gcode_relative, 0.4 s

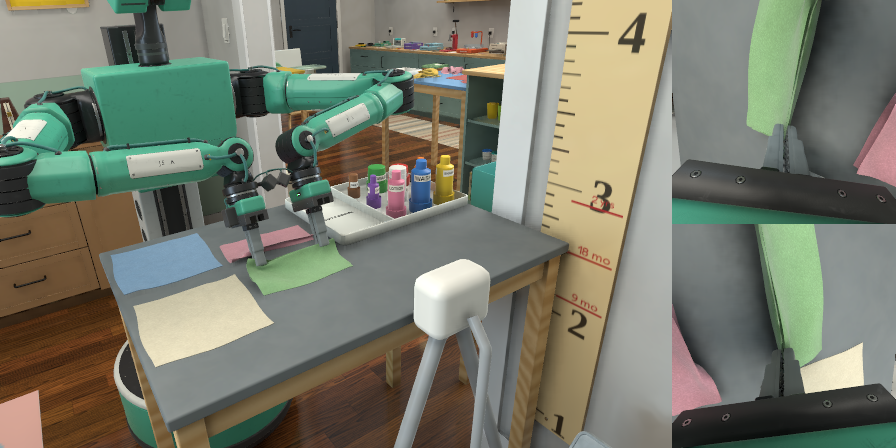R 567 6 36, 41 -2 -91, 91 -4 41, 2. L 577 147 37, 42 -3 -91, -91 3 -42, 3. Base. Camera 1374 -317 489, -77 49 -41, 55 83 -5

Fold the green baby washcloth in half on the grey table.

T1 G91 G1 X-15.2 Y0.9 Z-13.6 A-0.1 B-4.4 C0.1 S0.0
T2 G91 G1 X-15.6 Y0.6 Z-13.6 A0.0 B-4.3 C0.0 S5.2
